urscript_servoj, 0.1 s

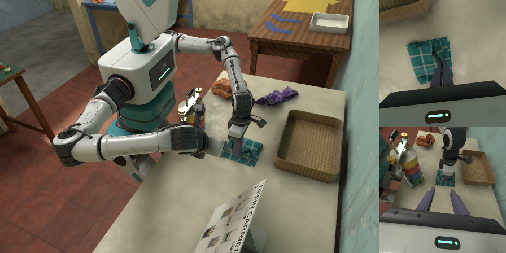R joints 123 69 -113 92 -39 76 -65, 467 -256 228, 8 70 -71, 99 -11 0, 50. L joints 99 -10 -111 56 110 -77 57, 503 -82 31, 0 0 -100, -10 -100 0, 4. Torso joints 286. Base. Camera 661 -837 855, -33 67 -66, 92 39 -6
servoj([2.1392, 1.2117, -1.9792, 1.6068, -0.6768, 1.3272, -1.1367]) # right
rq_move(155) # right
servoj([1.7297, -0.1744, -1.9360, 0.9843, 1.9253, -1.3396, 0.9928]) # left
rq_move(247) # left
set_torso([0.286])
set_base([0.000, 0.000, 0.0000])

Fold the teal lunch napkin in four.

servoj([1.7226, -0.1985, -1.9309, 0.9540, 1.9241, -1.3475, 0.9897]) # left
rq_move(183) # left
set_base([0.000, 0.000, -0.0003])
